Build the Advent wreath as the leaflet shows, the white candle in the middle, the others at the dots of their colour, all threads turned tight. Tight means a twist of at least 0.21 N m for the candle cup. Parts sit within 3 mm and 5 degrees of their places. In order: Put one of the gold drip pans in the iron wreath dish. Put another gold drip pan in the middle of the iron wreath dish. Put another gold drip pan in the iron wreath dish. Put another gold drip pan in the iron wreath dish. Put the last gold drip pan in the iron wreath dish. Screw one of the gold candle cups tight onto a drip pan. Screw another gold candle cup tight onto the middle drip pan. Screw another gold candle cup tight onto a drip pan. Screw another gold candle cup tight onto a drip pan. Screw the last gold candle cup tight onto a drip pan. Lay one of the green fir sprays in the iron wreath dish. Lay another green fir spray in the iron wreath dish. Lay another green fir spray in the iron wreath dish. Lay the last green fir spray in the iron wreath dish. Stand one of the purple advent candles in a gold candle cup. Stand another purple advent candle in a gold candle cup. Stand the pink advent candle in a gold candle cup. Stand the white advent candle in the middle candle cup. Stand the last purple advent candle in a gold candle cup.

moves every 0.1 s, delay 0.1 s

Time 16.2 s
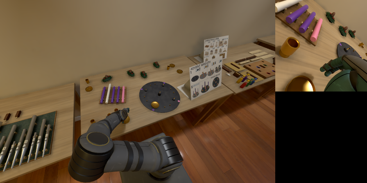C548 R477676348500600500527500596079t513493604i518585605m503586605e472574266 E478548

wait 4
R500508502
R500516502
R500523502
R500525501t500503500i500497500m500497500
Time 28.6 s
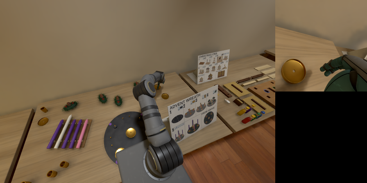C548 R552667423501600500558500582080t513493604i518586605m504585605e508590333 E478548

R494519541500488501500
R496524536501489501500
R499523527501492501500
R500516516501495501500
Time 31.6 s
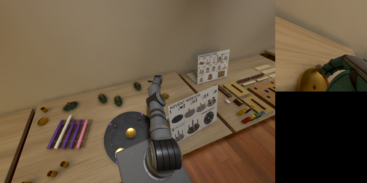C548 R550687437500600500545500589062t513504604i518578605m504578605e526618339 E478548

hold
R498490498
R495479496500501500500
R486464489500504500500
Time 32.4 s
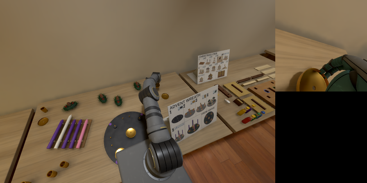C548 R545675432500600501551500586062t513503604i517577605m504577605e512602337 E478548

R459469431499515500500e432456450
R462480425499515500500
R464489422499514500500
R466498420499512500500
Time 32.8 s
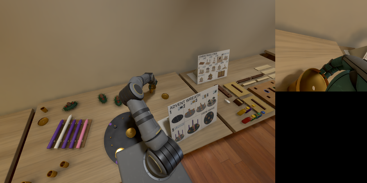C548 R532664412500600501563500577062t513503604i517577605m504577605e491586323 E478548

R468504419499510500500
R470511419499508499500
R471515420499507499500
R470519421499505499500
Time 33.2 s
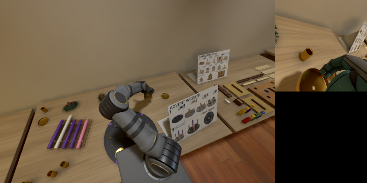C548 R521665387499600501572500569062t513503604i517577605m504577605e477579304 E478548

R470521423499504500500t500516500i500490501m500496500
R471521429
R474520437
R479518451
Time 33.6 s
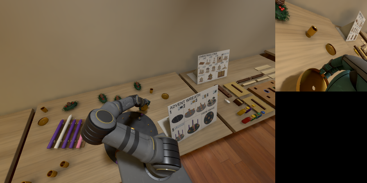C548 R511671363500600500575500566062t513503605i518577605m503577605e469579284 E478548

R484516465
R490510480
R495506490
hold
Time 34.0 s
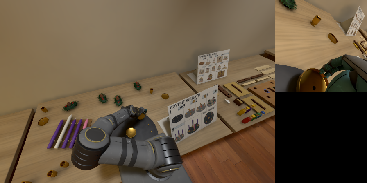C548 R505677350500600500575500566062t512503605i518577605m503577605e467582272 E478548

hold
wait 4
R501499502
hold
hold
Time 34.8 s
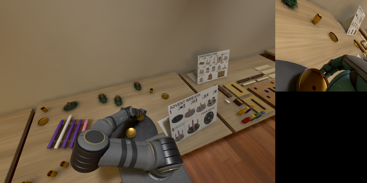C548 R504677349500600500575500566062t512503605i518577605m503577605e467582271 E478548

R501500501
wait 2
R500501501
R500502501
R500504500
R500506500
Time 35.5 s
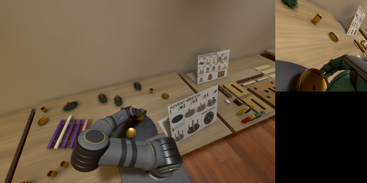C548 R504678349500600500575500566062t512503605i518577605m503577605e467582271 E478548

R500507500
R500507501
R501507501
R501507501
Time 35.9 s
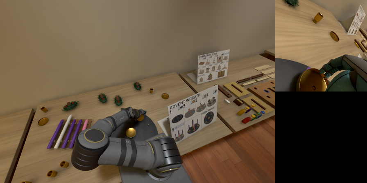C548 R504680349500600500575500566062t512503605i518577605m503577605e466583272 E478548

R501508500t502515499i499489500
R501506500
R500504500
hold
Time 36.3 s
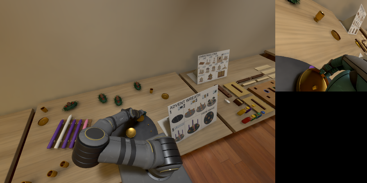C548 R504682349500600500576500566062t513503604i517577605m503577605e466584274 E478548

hold
R500501501t500511500i500492501m500497500
R500500501t500504500i500497500m500499500
Rt500499500i500501500m500501500
R501499501t500499500i500501500m500501500
Rt500498500i500502500m500502500
Rt500498500i500502500m500503500
Rt500493500i500505500m500506500
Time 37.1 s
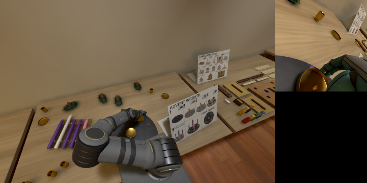C548 R504682349500600500575500566066t513501604i517580605m503579605e466584274 E478548

Rt500492500i500506500m500507500
Ri500504500m500504500
Rm500502500
R501494502
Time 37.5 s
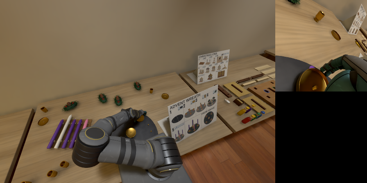C548 R504682349500600500575500566080t513493604i518586605m503585605e466584274 E478548

R504483504
R513473514500501500500
R527468529500503500500
R541470545500504500500
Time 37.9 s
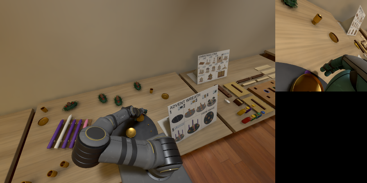C548 R506677351500600500576500565081t513492604i518586605m503586605e467582274 E478548

R551474557500505500500
R558480562e522493569
R562485564501503500500e528498571
R564491564501502500500e535502571
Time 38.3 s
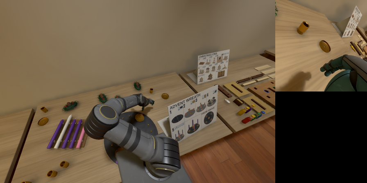C548 R521669368500600499579501562081t513492604i518586605m503586605e472577290 E478548

R565496564e542505570
R566502563e548510567
R566508562501498500500
R565513557501497500500
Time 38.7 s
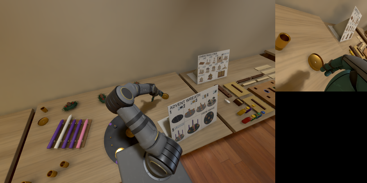C548 R541668388500600499580501561081t513492604i518586605m503586605e483579312 E478548

R561517551501496500500
R552519541
R539519530501497500500
R525516519
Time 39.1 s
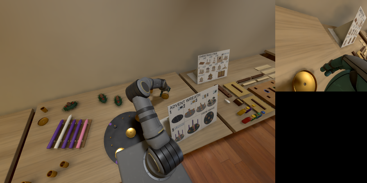C548 R560673403500600499577500563081t513492604i518586605m503586605e500585328 E478548

R513511510
hold
hold
hold
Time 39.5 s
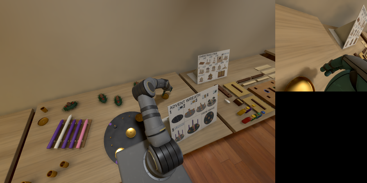C548 R565676407500600500577500564081t513492604i518586605m503586605e507589333 E478548

hold
hold
hold
R499500499
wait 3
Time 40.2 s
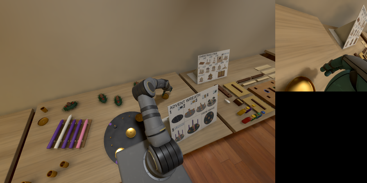C548 R565676407500600500577500564081t513492604i518586605m503586605e507589333 E478548

hold
R500507500
R500515500
R499523500
R499525500t500504500i500496500m500497500
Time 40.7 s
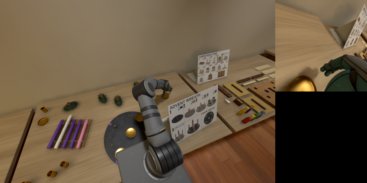C548 R565678407500600500577500564081t513492604i518586605m503586605e507590333 E478548

R500524500t500510500i500491500m500491500
R500520500t500508501i500494501m500499500
R500514500t500506501m500498501
Rt500501500i500498500m500498500
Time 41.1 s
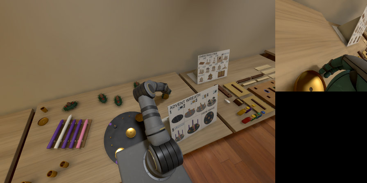C548 R565685406500600500577500564067t513500605i517579605m503580605e508595335 E478548

Rt500502500m500495500
Rt500497500i500501500
Rt500497500i500504500m500495500
Rm500495500
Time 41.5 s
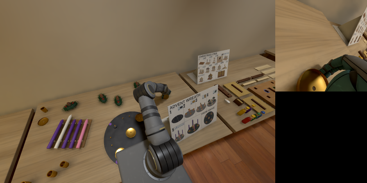C548 R565687407500600500576499564069t513499605i518581606m503579605e508596335 E478548

Rt500498499m500495500
Rt500501500i500499500m500499500
Rt500507501i500495501m500498501
Rt500514501i500491501m500496500
Rt500514500i500491500m500495500
Rt500511500i500493500
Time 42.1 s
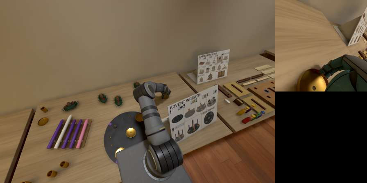C548 R565687407500600500576500564062t513502605i518578606m503577605e508596335 E478548

Rt501511500i500493500m500495500
Rt501512500i500492500m500493500
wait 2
R497491497
R492480494500498500500
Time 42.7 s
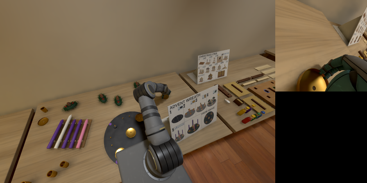C548 R565687407500600500576500564061t513503605i518577606m503576605e508596335 E478548

R479467485500496500500
R465460475500492500500
R450459467500489500500
R440461462499487500500
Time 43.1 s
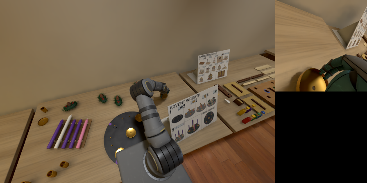C548 R558677402500600501573499568061t513502605i518576606m503575605e505587331 E478548

R433466461499485500500
R429470462499483501500
R426476463499482501500
R424480464499481501500
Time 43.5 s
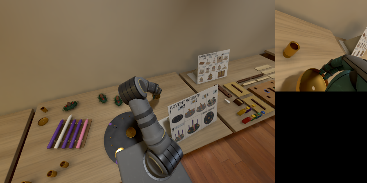C548 R537666390500600501561499579061t513502605i518576606m503575605e496571316 E478548

R423486464499480500500
R422491464499479500500
R422496463499478500500
R423501461499477500500
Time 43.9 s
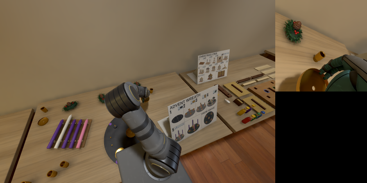C548 R512662379500600501542499591061t513502605i518576606m503575605e489563300 E478548

R426506459499477500500
R428510456499477500500
R431514452500477500500t499513500m501495500
R434517448500477501500
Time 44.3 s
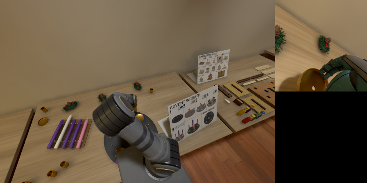C548 R489664366500600500518500598061t513502605i518576606m503575605e485561287 E478548

R439520444500478501500
R445522441499479501500
R453522442499482500500
R461521446499484500500
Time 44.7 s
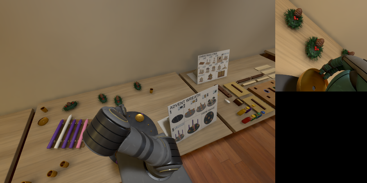C548 R469670349500600500495500600061t512502605i518576606m504576605e482562276 E478548

R472519456500488500500
R481516467500492500500
R490510480t501513500i499493500
hold
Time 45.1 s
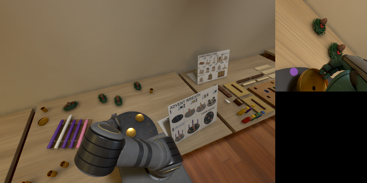C548 R460676335500600501482500598061t512502605i518576606m504576605e480564268 E478548

R499501497499499501500
hold
hold
hold
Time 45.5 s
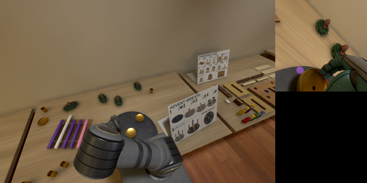C548 R459677333500600500481500598061t513502605i518577605m504576605e479565267 E478548

R500500501500500500500
hold
hold
R501499501
R501501501500500498500
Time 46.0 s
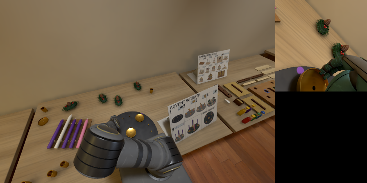C548 R459677333500600500481500598061t513502605i518577605m504576605e479565267 E478548

R501502501501500495500
R499504501502500493500
R499505501
R499506501
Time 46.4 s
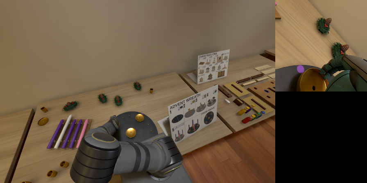C548 R459678333505600501481500598061t513502605i518577605m504576605e478567264 E478548

R500507502t502513500
R501508501
R501508501
R501508501
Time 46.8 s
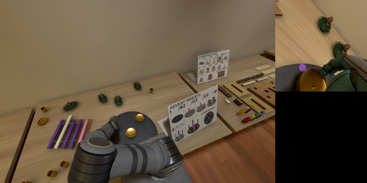C548 R459681334506600502481499598061t514502605i518577605m504576605e475571262 E478548

hold
R501503501
hold
Rt499513500i499492501m500495499
R501500501
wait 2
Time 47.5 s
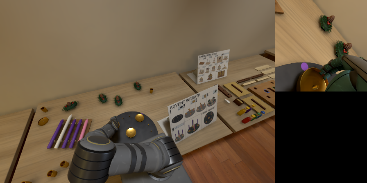C548 R459682334506600502481499598061t514502605i517577606m503575605e474571263 E478548

R501500501
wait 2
Rt499512500i500493500
R501499501t499505500i500497500m500498500
Rt500499500i500501500m500501500
R501498501
Rt500499500i500502500m500502500
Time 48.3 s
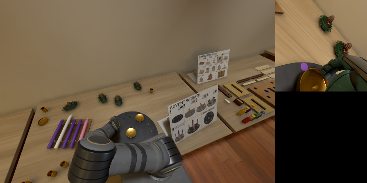C548 R459682334506600502481500598064t514501605i517578606m503576605e474571263 E478548

Rt500498500i500502500m500502500
Rt500496500i500504500m500504500
Rt500493500i500506500m500508500
hold
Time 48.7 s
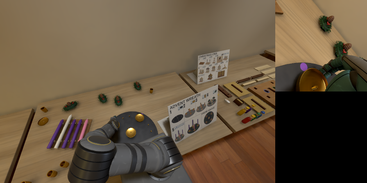C548 R459681334506600502481499598070t514498605i518581606m503579605e475571263 E478548

Rt499497500
Ri500501500
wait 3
R498489503
R492480507500498501500
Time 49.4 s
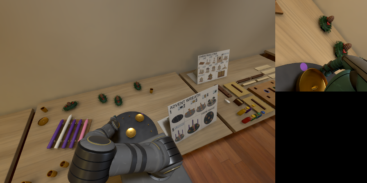C548 R459681334506600502481499598079t513493604i518586605m503585605e475571263 E478548

R474475516500494501500
R455475524499490502500
R438476529499485502500
R428475529499482502500
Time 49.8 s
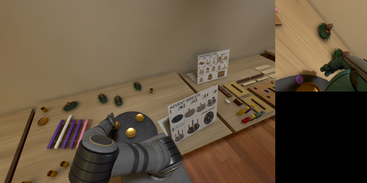C548 R452675337505600502476500597080t513493604i518586605m503585605e476569264 E478548

R422475527499478502500
R420476525499475503500
R418480526499473503500
R419485528499471503500
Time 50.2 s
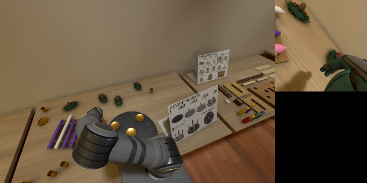C548 R429668346504600501455501590080t513493604i518586605m503585605e474570273 E478548

R426494529499472503500
R435501528499475503500
R452508524499480503500
R467511519499486503500
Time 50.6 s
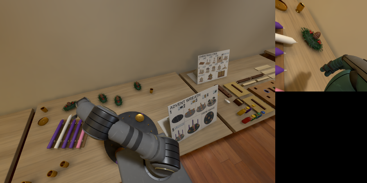C548 R405665354502600501431501572080t513493604i518586605m503585605e472577290 E478548

R482509511499492502500
R492506506
hold
hold
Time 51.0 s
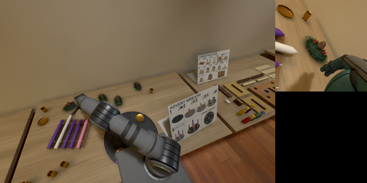C548 R396668359501600500423500563080t513493604i518586605m503585605e471585299 E478548

hold
hold
B501503500
B502510500
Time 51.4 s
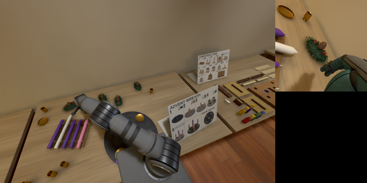C548 R396668359500600500422500563080t513493604i518586605m503585605e471585300 E478548

B504521500
B506533501
B509544501
B510553501
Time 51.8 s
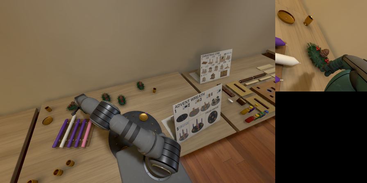C548 R396668359500600500422500563080t513493604i518586605m503585605e473585300 E478548

B512560501
B513564501
B513567501
B513568500
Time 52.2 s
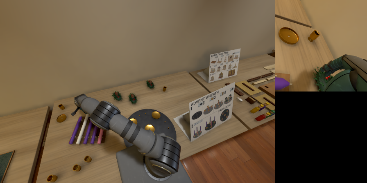C548 R396669359500600500422500563080t513493604i518586605m503585605e475585300 E478548

B513566500
B512562501
B511556501
B510549501
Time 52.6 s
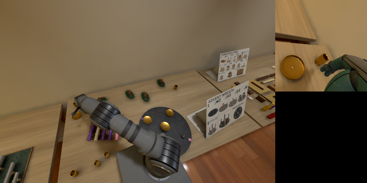C548 R396669359500600500423500563080t513493604i518586605m503585605e475585300 E478548

B508539501
B506528500
B503516500
hold
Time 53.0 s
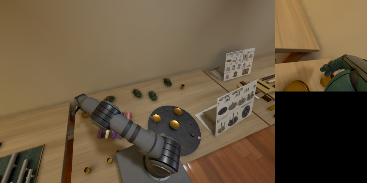C548 R397669359500600500423500563080t513493604i518586605m503585605e473585300 E478548

hold
hold
hold
R500509501
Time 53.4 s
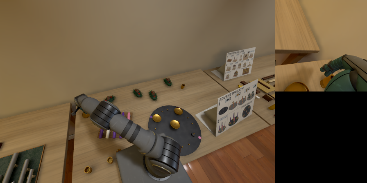C548 R396668359500600500423500563080t513493604i518586605m503585605e471585300 E478548

R502518502
R503529503
R502535503
R501535503
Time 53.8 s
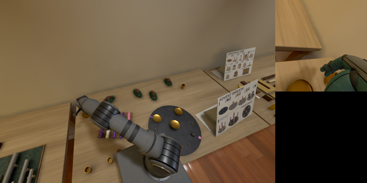C548 R396674359500600500423500563080t513493604i518586605m503585605e471588301 E478548

R502532503t500503500i500499500m500497500
R501526502t500508500i500494500m500491500
R501522500t500511500i500490500m500489500
R501514500t500504500m500494500
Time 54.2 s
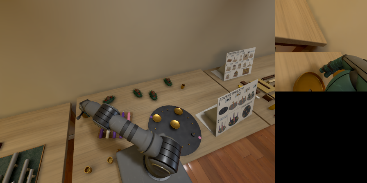C548 R397684360500600500422500563070t513498605i517581606m503580605e469594303 E478548

Rt500504500i500498499m500496500
Ri500502500m500499500
Rt500510500i500499500m500497500
Rt500514500i500494501m500495500
Rt500514500i500493501m500494500
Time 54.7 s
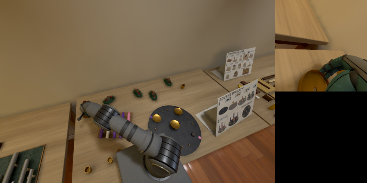C548 R397687360500600500422500563062t513503604i518578606m503577605e469597304 E478548

Rt500515500i500492501m500492500
hold
R503495500
R506484498
R518471497499496500500
R536460495499491500500
